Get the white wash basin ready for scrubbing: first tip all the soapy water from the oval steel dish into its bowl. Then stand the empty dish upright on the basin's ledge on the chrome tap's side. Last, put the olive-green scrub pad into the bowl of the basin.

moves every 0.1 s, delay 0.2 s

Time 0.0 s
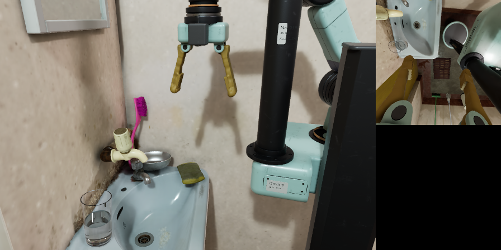C521 R506534382500600500595500469100e556486385

hold
R500502500
R500508500e500508500
R501515500e500516500
R501521500e501521500
R500526500e501521500
R500526500e501521500
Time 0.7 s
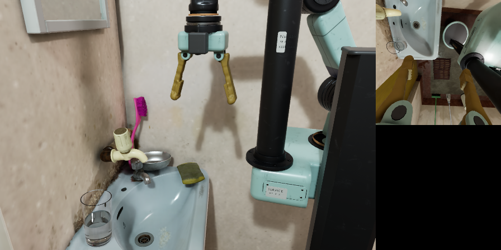C521 R507541382500600500595500469100e556491385

R501522500e500521500
R501520500e500521500
R500520500e500521500
R500520500e500521500
R500520500e500521500
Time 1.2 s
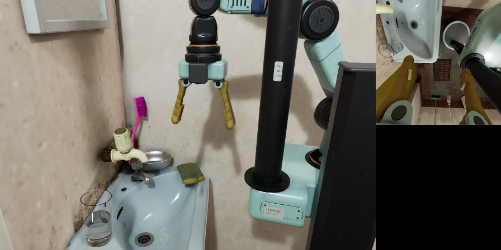C521 R507553382500600500595500469100e557503385

R500520500e500521500
R501518500e500521500
R501512500e499519500
hold
hold
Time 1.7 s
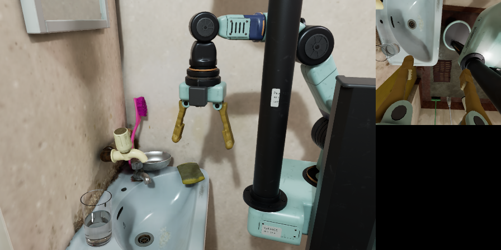C521 R507563382500600500595500469100e556514385

hold
hold
hold
R499502505501499501460
R497505511502498501460
R495509521503497502460
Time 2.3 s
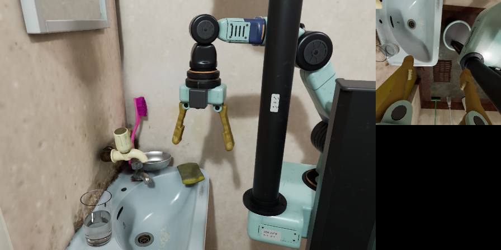C521 R506563383500600500595500469100e557514386

R493513530504496503500
R491517538505495504460
R490519543506494504462
R489519546507493505500
R489519546508493505500
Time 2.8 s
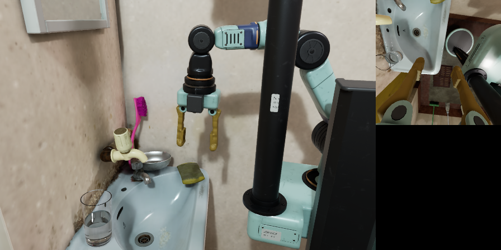C521 R503569395496600505597505475060e557514388

R489519546508493505500
R489519545507493505500
R489519546507493505500
R489519546507493505500
R489520545507494505500
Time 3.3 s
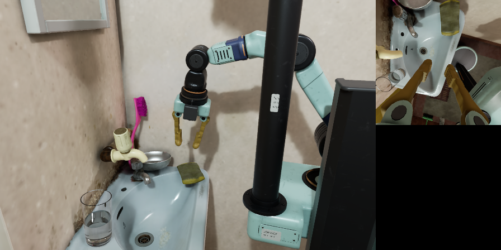C521 R497580422486598516598516490030e553517397

R489522544507494505500
R489523543507494505500
R489524543507494505500
R489525543507494504500
R489524542507494504500
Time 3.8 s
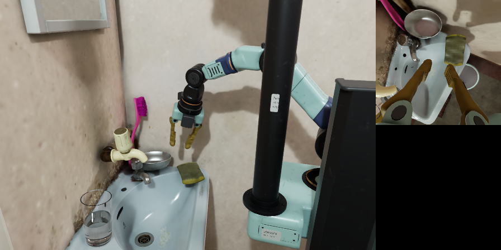C521 R491592445476594525597524504030e548525407

R490522537506495504500
R492519532505496504500
R494513523504497503500
R496508514503498502500
R498504507
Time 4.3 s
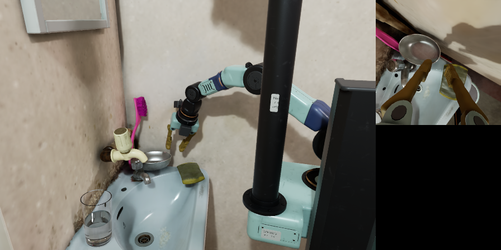C521 R487604465467590530594529515030e544537417

hold
hold
hold
R499503500501498500500
R497508500501496500500
R494515501501495501500
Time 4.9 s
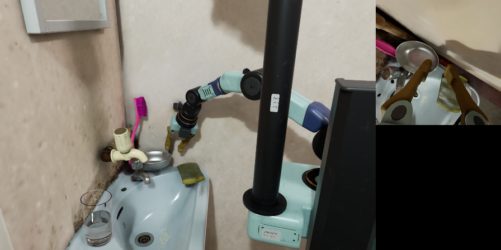C521 R486606468466588532594530518030e543538418

R493519502502494501500
R493520502502494501500
R494517502501495501500
R496512502
R498506501
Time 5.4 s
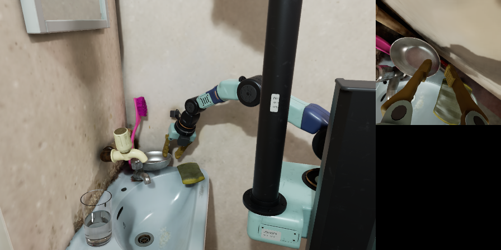C521 R482615469462587531591530528030e541545420

R500502500
hold
hold
R500500500500500500470
hold
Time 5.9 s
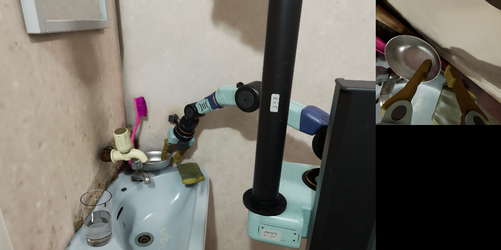C521 R482617469461587530591530529030e541547421

hold
hold
hold
hold
hold
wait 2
